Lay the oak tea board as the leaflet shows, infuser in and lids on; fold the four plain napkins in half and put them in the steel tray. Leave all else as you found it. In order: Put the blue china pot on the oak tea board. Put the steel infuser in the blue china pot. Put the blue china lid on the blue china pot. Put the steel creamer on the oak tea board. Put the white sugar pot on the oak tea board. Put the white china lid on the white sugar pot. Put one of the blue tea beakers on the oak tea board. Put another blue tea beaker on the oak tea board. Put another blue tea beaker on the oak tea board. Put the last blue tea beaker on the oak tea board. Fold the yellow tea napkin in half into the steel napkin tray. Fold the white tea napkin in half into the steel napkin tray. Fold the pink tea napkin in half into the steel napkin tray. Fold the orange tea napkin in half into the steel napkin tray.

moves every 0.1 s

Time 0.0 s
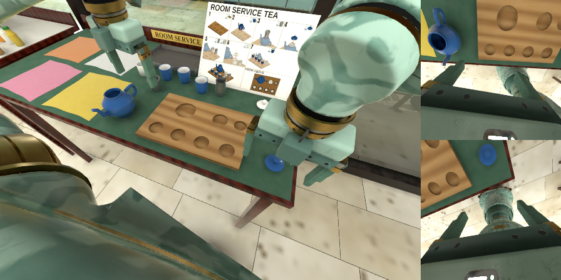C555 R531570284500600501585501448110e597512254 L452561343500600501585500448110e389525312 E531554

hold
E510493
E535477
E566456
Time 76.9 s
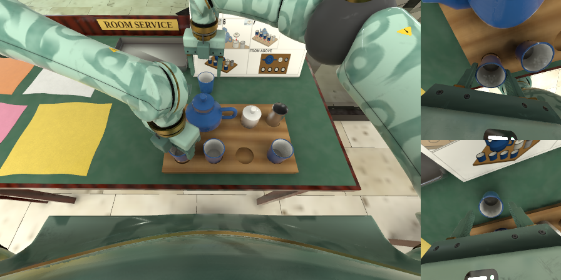C563 R496594360500600500600500491076e545531307 L481598291500600501585500447057e412521303 E500563

R500511499 L500503500
R500510500 L500503499
R500509500 L500503499
R500508500 L500503499
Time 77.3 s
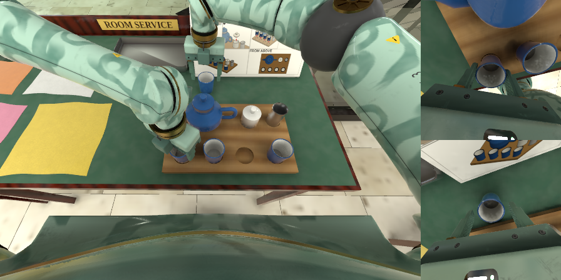C563 R496599360500600500600500491076e545533307 L481600291500600501585500447057e412522304 E500563

R500508499 L500503500
R500507499 L500503500
R500506499 L500502499
R500504500 L500501499
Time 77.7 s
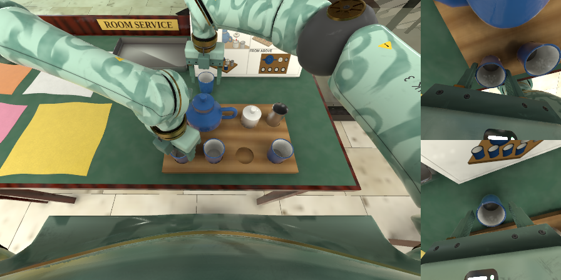C563 R496602360500600500600500491076e544535307 L481601291500600501585500447057e412524304 E500563

R500504500500500499500 L500501499
hold
R500501499500500500500
hold
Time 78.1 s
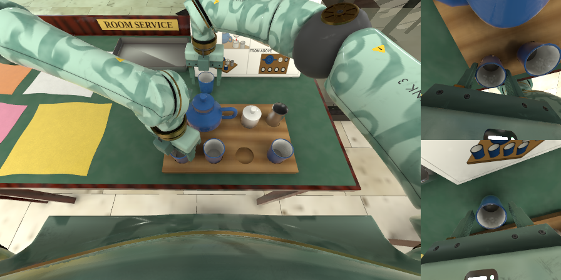C563 R496604360500600500600500491076e543536307 L481601291501600501585500447057e412524304 E500563

hold
R500499500500500500495 L500501499500500500516
hold
R500499499
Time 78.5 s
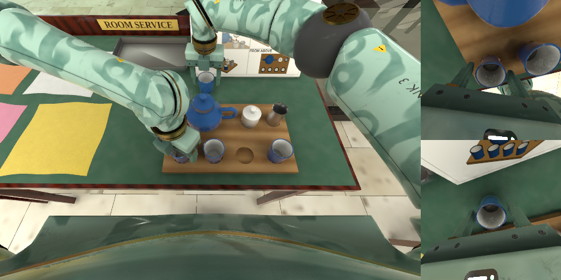C563 R496604360500600500600500491071e543536307 L481602291500600500585500447072e412524304 E500563

R500499499500500500495 L500500500
hold
R500499499500500500495
hold
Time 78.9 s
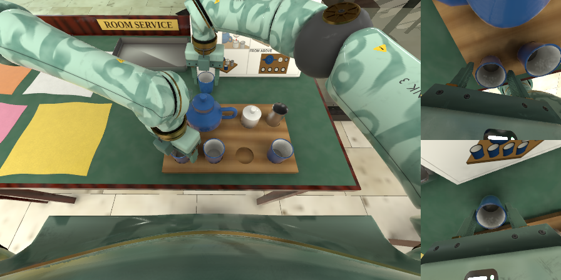C563 R496604360500600500600500491061e544536307 L481602291500600501585500447073e412524304 E500563

R500499500500500500495
hold
R500500499500500500495
hold
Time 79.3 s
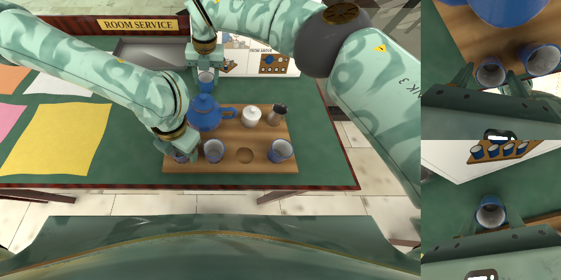C563 R496604360500600500600500491057e544536307 L481602291500600501585500447073e412524304 E500563

hold
hold
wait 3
R500489499 L500492499
R500478499 L500484499
